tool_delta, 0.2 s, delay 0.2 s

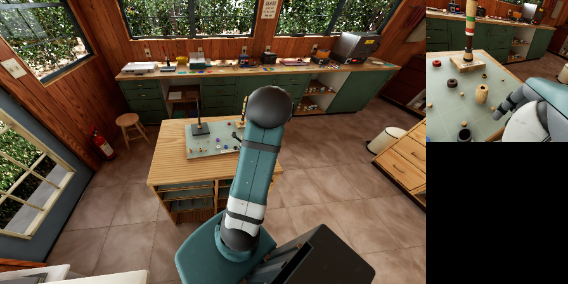R 179 652 610, -32 88 36, 75 0 66, 22, tips 15 21 124, 15 73 126, 6 43 75. Base. Camera 723, 0 71 70, 100 0 0

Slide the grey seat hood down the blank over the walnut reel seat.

R501501504501500499499t500500500i500500500m500500500 B500500500
